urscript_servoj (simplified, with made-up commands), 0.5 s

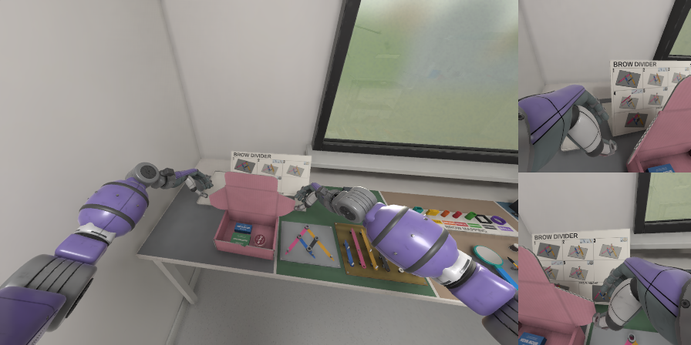R joints 55 43 -48 98 38 -42 72, 571 -124 157, 13 60 -79, 97 -23 -1, 38, tips 15 20 124, 21 74 125, 4 73 125, -13 74 122. L joints 58 32 -21 64 75 -57 3, 621 220 159, -4 -62 -79, -100 5 1, 38, tips 15 -20 125, 21 -73 126, 4 -73 125, -13 -75 121. Torso joints 470. Base. Camera 153 3 636, 77 3 -64, 3 -100 0
right: servoj([0.9567, 0.7564, -0.8404, 1.7023, 0.6621, -0.7405, 1.2525])
right: rq_move(153)
right: set_thumb([0.015, 0.020, 0.124])
right: set_index([0.021, 0.074, 0.125])
right: set_middle([0.004, 0.073, 0.125])
right: set_ring([-0.013, 0.074, 0.122])
left: servoj([1.0197, 0.5667, -0.3733, 1.1143, 1.3096, -0.9971, 0.0443])
left: rq_move(153)
left: set_thumb([0.015, -0.020, 0.125])
left: set_index([0.021, -0.073, 0.126])
left: set_middle([0.004, -0.073, 0.125])
left: set_ring([-0.013, -0.075, 0.121])
set_torso([0.470])
set_base([0.000, 0.000, 0.0000])

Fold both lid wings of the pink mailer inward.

right: servoj([0.9593, 0.7789, -0.8394, 1.6968, 0.7010, -0.7314, 1.2295])
right: rq_move(152)
left: servoj([1.0157, 0.5689, -0.3810, 1.1325, 1.2933, -0.9978, 0.0671])
left: rq_move(154)
